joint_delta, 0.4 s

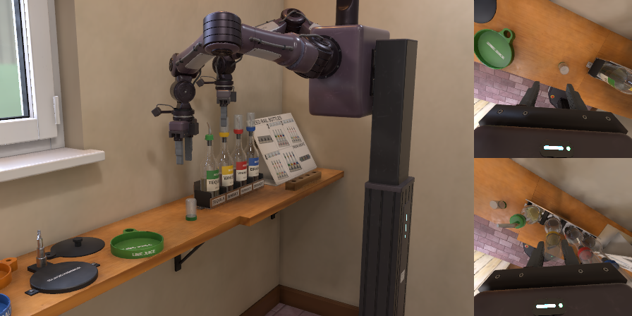R joints 118 -5 -117 80 -65 32 144, 479 71 290, 0 0 -100, 53 -85 0, 35. L joints 122 69 -134 109 -74 6 -38, 424 368 211, 0 0 -100, 26 -97 0, 54. Torso joints 800. Base. Camera -502 1476 496, 54 -82 -19, -84 -55 0

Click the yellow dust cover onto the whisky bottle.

R507506508509493501501465 L505506501508495497502500 B500500500
